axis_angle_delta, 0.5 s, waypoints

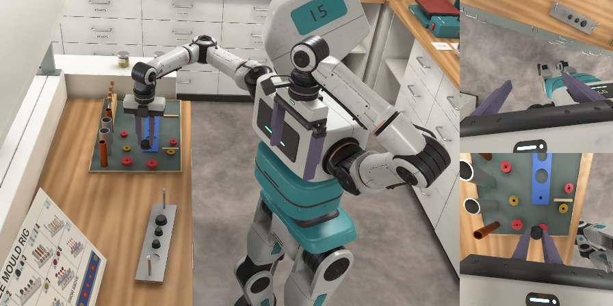R 374 -420 112, 0 -1 -100, -86 50 -1, 28. L 252 215 455, 0 0 -100, 0 -100 0, 128. Base. Camera 870 970 1169, -41 -69 -60, -88 47 7

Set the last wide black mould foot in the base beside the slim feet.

right position: 4.4 19.3 3.3; rotation: 0.98 0.15 0.09 0.3; gripper: 0.0
left position: 0.0 0.0 0.0
base: 0.0 0.0 0.0
